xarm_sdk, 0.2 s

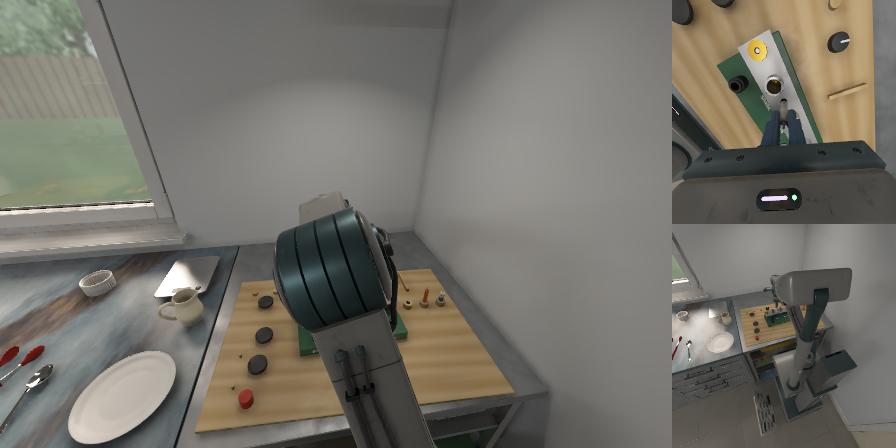R 537 61 1051, 1 0 -100, 95 -30 1, 11. Base. Camera 14 137 1539, 87 -13 -48, -14 -99 0
arm.set_servo_cartesian([537.1, 61.4, 1051.2, 179.7, 0.0, 72.4])
arm.set_gripper_position(81)
base.move(0.0, 0.0, 0.0)

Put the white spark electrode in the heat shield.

arm.set_servo_cartesian([537.3, 62.5, 1044.1, 179.6, 0.0, 72.4])
arm.set_gripper_position(2)
